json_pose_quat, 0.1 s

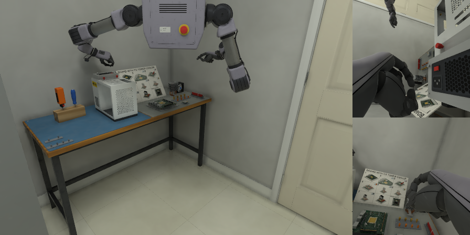R 418 -141 1111, 13 60 -79, 75 46 47, 0, tips 33 78 95, 26 110 121, 5 40 64, -11 38 58, -27 36 55. L 450 553 1076, 60 -16 -78, 4 98 -18, 0, tips 15 -36 108, 22 -54 109, 5 -43 71, -11 -41 62, -27 -38 57. Base. Camera -1154 -151 1353, 92 11 -38, 13 -99 1
{"right": {"position": [0.418, -0.141, 1.111], "rotation": [0.077, -0.414, -0.851, -0.313], "gripper": 0.000, "thumb": [0.033, 0.078, 0.095], "index": [0.026, 0.110, 0.121], "middle": [0.005, 0.040, 0.064], "ring": [-0.011, 0.038, 0.058], "little": [-0.027, 0.036, 0.055]}, "left": {"position": [0.450, 0.553, 1.076], "rotation": [0.318, -0.009, 0.944, -0.090], "gripper": 0.000, "thumb": [0.015, -0.036, 0.108], "index": [0.022, -0.054, 0.109], "middle": [0.005, -0.043, 0.071], "ring": [-0.011, -0.041, 0.062], "little": [-0.027, -0.038, 0.057]}, "base": [0.000, 0.000, 0.000]}

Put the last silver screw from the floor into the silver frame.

{"right": {"little": [-0.027, 0.035, 0.055]}, "left": {"position": [0.463, 0.548, 1.064], "rotation": [0.337, -0.012, 0.938, -0.085], "thumb": [0.016, -0.038, 0.108], "index": [0.022, -0.053, 0.109]}}
